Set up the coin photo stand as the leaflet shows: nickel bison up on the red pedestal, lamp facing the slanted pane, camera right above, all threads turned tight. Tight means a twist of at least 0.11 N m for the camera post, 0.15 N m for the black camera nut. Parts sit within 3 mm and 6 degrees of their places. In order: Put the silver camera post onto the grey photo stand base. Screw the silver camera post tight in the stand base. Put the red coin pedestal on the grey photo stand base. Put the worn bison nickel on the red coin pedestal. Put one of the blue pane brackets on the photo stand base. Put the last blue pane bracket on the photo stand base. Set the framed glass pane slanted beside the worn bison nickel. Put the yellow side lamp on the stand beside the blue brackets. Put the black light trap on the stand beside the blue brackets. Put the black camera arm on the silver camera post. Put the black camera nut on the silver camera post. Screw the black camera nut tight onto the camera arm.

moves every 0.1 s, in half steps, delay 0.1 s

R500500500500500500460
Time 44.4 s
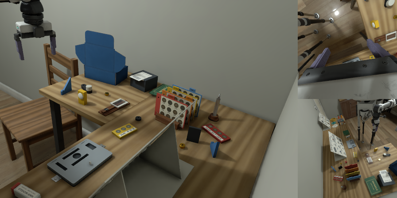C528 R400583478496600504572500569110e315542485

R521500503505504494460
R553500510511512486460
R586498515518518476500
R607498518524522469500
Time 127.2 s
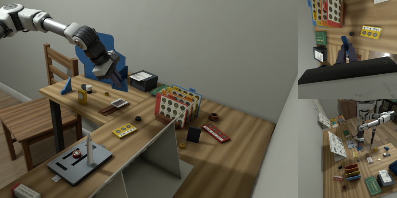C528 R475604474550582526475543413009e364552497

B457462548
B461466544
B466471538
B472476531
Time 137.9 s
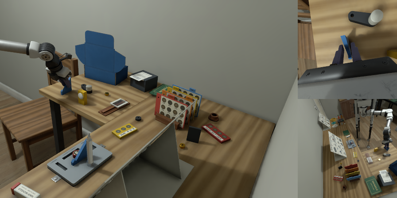C528 R404643537518590540591501458022e311575481

R500500500
R500500500500500500478
hold
hold
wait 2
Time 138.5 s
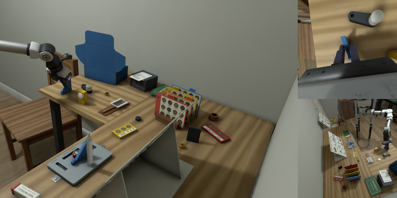C528 R404643537518590541591501458010e311576482

hold
R500494500
R500480500
R498466499
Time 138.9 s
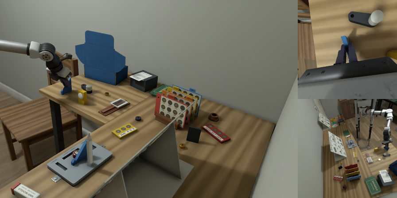C528 R405642537518590541591501458009e311575482

R498456499
R500462500
R500480500
hold
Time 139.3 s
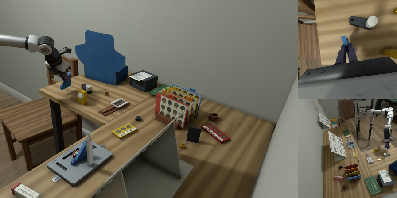C528 R404635537518590541591501457009e310571481

hold
R507480482
R515460460
R527462428500502500500
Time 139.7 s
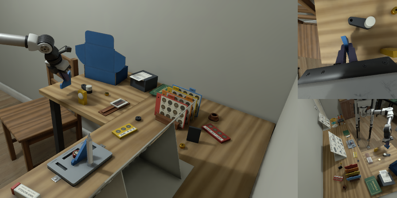C528 R405632535518590541591501458009e310570481

R534480401500504500500
R540490387500506500500
R540494385
R540494385497504500500
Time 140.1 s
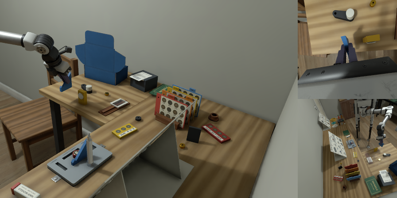C528 R414627512519589541589501455009e313565481

R542496386
R542496386500504500500
R542496386500504500500
R540496385500506500500
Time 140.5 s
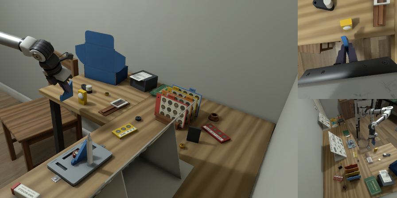C528 R421626490520589540588501453009e320563482

R540496385
R539496386500504500500
R540496387499504502500
R542496386497504500500
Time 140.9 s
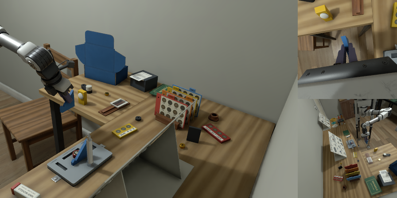C528 R430625467522589540587501450009e335561483

R542496386498504499500
R540496385500504500500
R540498385500506500500
R540502387
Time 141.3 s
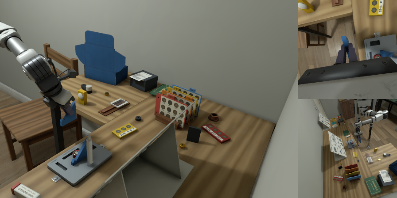C528 R439624442523589539585501448009e356561480

R537508392500504500500
R531522408500504500500
R524536431
R513544463
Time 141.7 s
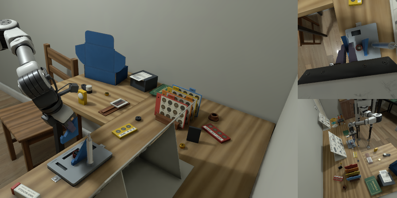C528 R447629420524589538584501445009e381563470

R505542488
R501528498
hold
hold
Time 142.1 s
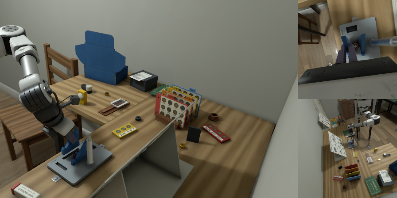C528 R447635419524589538584501445009e383566470

hold
R496512502487502491500
R493524502475502484500
R495522503478500486500
R499514502
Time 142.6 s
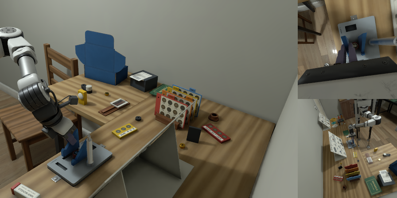C528 R447638419531591528583489445009e375571475

R497508500500500503500
R496504502505500507500
R500506500510500513500
R507506498513500519500
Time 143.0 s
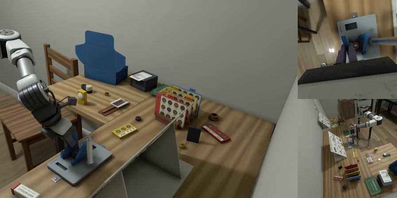C528 R446639419530591527583489445009e376571475

R510508501510500516500
R510508506
R503508505504500498500
R500506503512500492500
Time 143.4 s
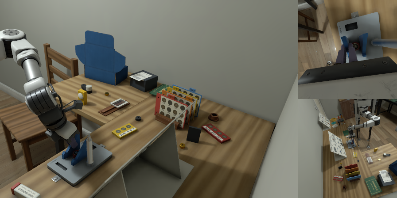C528 R448640419521592533583501445009e382570471

R500510500
R500510500505500497500
hold
hold
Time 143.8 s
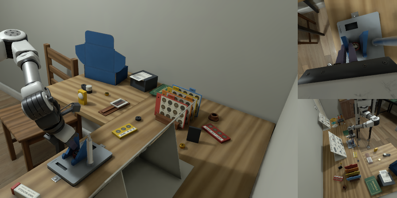C528 R447641419524590537583500445009e384570470

hold
R500506503503500500512
hold
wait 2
R502504501
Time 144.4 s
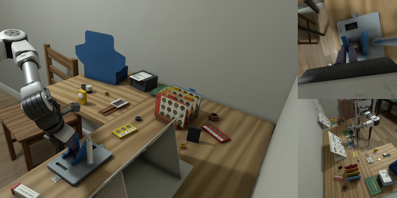C528 R447642419524589538583501445020e384570470

hold
hold
hold
R490468487
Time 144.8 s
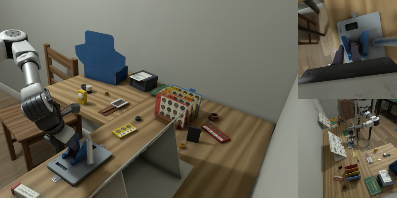C528 R447642419525589538583501445021e384570469

R484436481498500499500
R495422509492506491500
R514432551487510484500
R531454590485514474500
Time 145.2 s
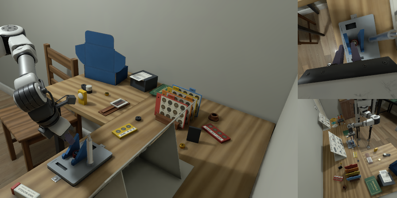C528 R446630419529589534582495442021e375564474

R543476610488516471540
R547492618494512476540
R547498621499508483540
R545500623506504490540e454508511
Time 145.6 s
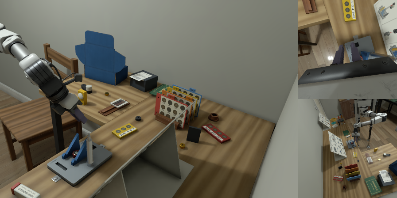C528 R454625439545586525574479437026e358568481

R541502624510500495540e475500505
R541502624510498501533
R541504624510498503500
R540506623509498511500
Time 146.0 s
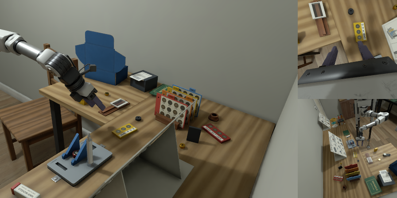C528 R463625468549582529573480435071e351569483

R537508623506496518500
R535510622498494527500
R534514618491494535500
R533522607490494533500
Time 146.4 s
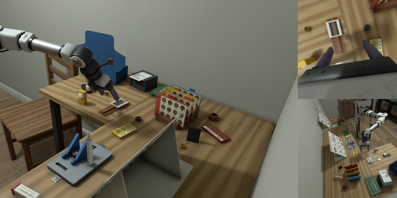C528 R471627494535588531577492437088e363568480

R532530595489496528500
R526544572493498518500
R519556542496498507500
R511546518
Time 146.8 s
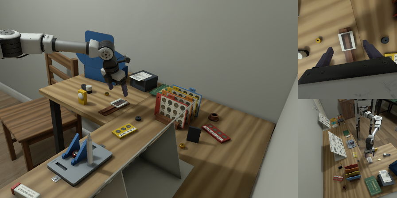C528 R476634512518595525579501438088e379574473

R506520505
hold
hold
hold
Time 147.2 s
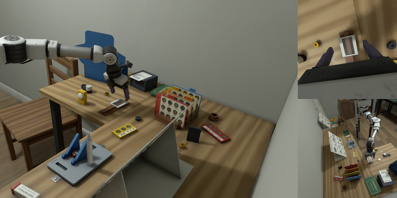C528 R477638513518595525579501439088e381576472

R500502500
hold
R500502500
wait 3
R503522503500500500480
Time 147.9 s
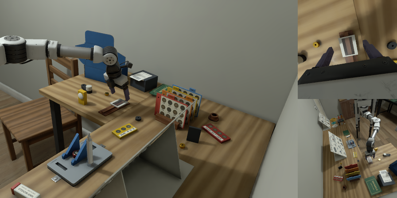C528 R478638513518595526579501439088e381576472

R506540508500502500500
R508544509
R508532509
R503518505
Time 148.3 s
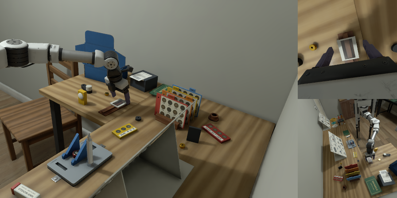C528 R479645514518595525579501438088e383579471

hold
hold
R500500500500500500460
R500500500500500500460
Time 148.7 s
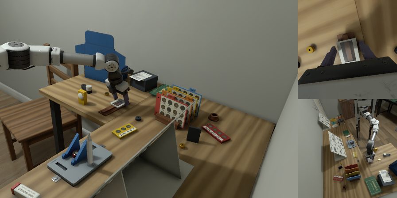C528 R479647515518595525579501438068e384581470

R500500500500500500460
R500500500500500500490
R500498500500500500490
R500488500500500500490
R500472500
